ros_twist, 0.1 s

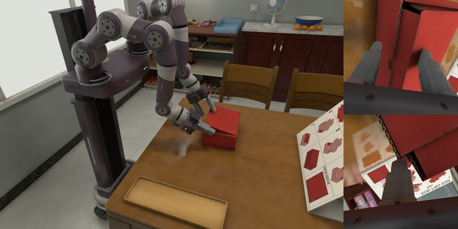R 533 -112 878, 85 18 -49, -3 95 31, 0. L 484 29 888, 53 2 -85, 85 2 53, 55. Base. Camera 660 -858 1432, -32 79 -53, 93 36 -3

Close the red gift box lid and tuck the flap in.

right_twist: {linear: {x: 0.000, y: 0.000, z: 0.000}, angular: {x: 0.00, y: 0.00, z: 0.00}}
right_gripper: {position: 0.000}
left_twist: {linear: {x: -0.007, y: -0.001, z: -0.018}, angular: {x: -0.01, y: -0.05, z: 0.02}}
left_gripper: {position: 0.055}
cmd_vel: {linear: {x: 0.000, y: 0.000}, angular: {z: 0.00}}
